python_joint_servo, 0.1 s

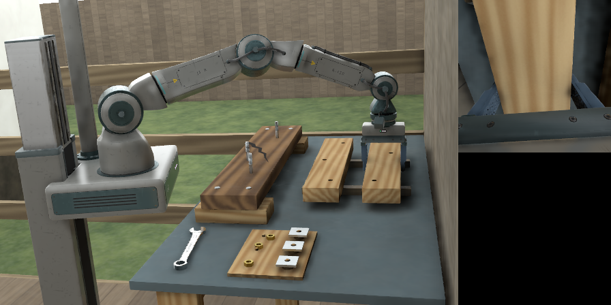R joints -13 69 -24 48 25 67 99, 756 55 40, 0 1 -100, -97 25 0, 89. Torso joints 494. Base. Camera 402 -1550 553, -4 96 -27, 100 2 -8
arm.servo_j([-0.235, 1.204, -0.416, 0.835, 0.429, 1.171, 1.726])
arm.gripper.move(0.089)
torso.move(0.494)
base.move(0.000, 0.000, 0.000)

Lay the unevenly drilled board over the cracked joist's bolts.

arm.servo_j([-0.239, 1.169, -0.419, 0.850, 0.421, 1.190, 1.717])
arm.gripper.move(0.079)
